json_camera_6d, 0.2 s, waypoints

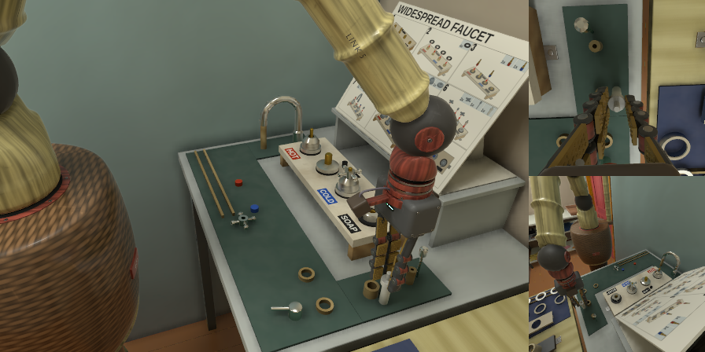R 210 166 700, 1 84 55, 33 51 -79, 21. Camera 599, -1 -84 -55
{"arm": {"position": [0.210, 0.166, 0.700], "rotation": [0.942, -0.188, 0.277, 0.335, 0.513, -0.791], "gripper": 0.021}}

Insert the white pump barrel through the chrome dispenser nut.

{"arm": {"position": [0.211, 0.139, 0.690], "rotation": [0.942, -0.190, 0.275, 0.334, 0.512, -0.791], "gripper": 0.017}}
